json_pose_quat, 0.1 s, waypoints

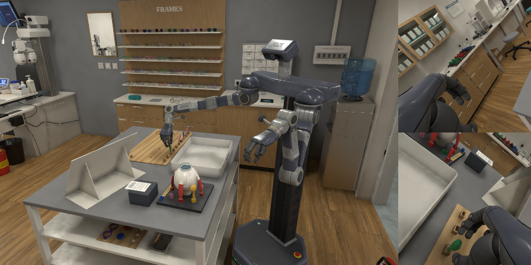R 473 -551 927, -4 5 -100, 74 67 0, 32, tips 16 23 124, 24 69 126, 6 71 126, -10 40 66, -21 38 59. L 476 266 1171, 39 1 -92, -92 -10 -39, 39, tips 15 -20 124, 24 -74 125, 6 -73 125, -10 -40 66, -22 -39 59. Base. Camera 1162 981 1688, -48 -79 -38, -85 52 -2
{"right": {"position": [0.473, -0.551, 0.927], "rotation": [0.031, -0.406, -0.913, -0.014], "gripper": 0.032, "thumb": [0.016, 0.023, 0.124], "index": [0.024, 0.069, 0.126], "middle": [0.006, 0.071, 0.126], "ring": [-0.010, 0.040, 0.066], "little": [-0.021, 0.038, 0.059]}, "left": {"position": [0.476, 0.266, 1.171], "rotation": [0.138, -0.728, 0.657, -0.142], "gripper": 0.039, "thumb": [0.015, -0.020, 0.124], "index": [0.024, -0.074, 0.125], "middle": [0.006, -0.073, 0.125], "ring": [-0.010, -0.040, 0.066], "little": [-0.022, -0.039, 0.059]}, "base": [0.000, 0.000, 0.000]}

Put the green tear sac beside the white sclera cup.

{"right": {"position": [0.472, -0.550, 0.914], "rotation": [0.032, -0.410, -0.911, -0.013], "gripper": 0.017, "thumb": [0.015, 0.029, 0.124], "index": [0.024, 0.058, 0.126], "middle": [0.006, 0.061, 0.126], "ring": [-0.010, 0.041, 0.065]}, "left": {"position": [0.476, 0.266, 1.172], "gripper": 0.038, "middle": [0.006, -0.074, 0.125]}, "base": [0.000, -0.001, 0.001]}
